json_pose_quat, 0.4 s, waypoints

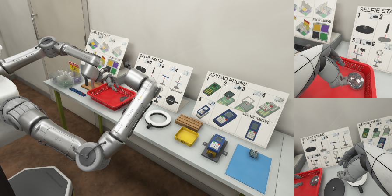R 533 -534 238, 31 64 -71, 90 -44 0, 16, tips 16 35 134, 26 67 135, 7 67 135, -11 43 71. L 634 -250 92, 34 -49 -80, -81 -58 0, 22, tips 14 -24 134, 16 -77 136, 7 -47 80, -11 -43 71. Base. Camera -169 -1055 705, 70 48 -52, 59 -80 5
{"right": {"position": [0.533, -0.534, 0.238], "rotation": [0.203, -0.783, -0.490, -0.325], "gripper": 0.016, "thumb": [0.016, 0.035, 0.134], "index": [0.026, 0.067, 0.135], "middle": [0.007, 0.067, 0.135], "ring": [-0.011, 0.043, 0.071]}, "left": {"position": [0.634, -0.250, 0.092], "rotation": [0.145, 0.845, -0.433, 0.278], "gripper": 0.022, "thumb": [0.014, -0.024, 0.134], "index": [0.016, -0.077, 0.136], "middle": [0.007, -0.047, 0.080], "ring": [-0.011, -0.043, 0.071]}, "base": [0.000, 0.000, 0.000]}

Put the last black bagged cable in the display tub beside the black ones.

{"right": {"position": [0.533, -0.533, 0.239], "index": [0.026, 0.066, 0.135]}, "left": {"position": [0.656, -0.297, 0.039], "rotation": [0.149, 0.839, -0.437, 0.289], "gripper": 0.021, "thumb": [0.014, -0.025, 0.134]}}
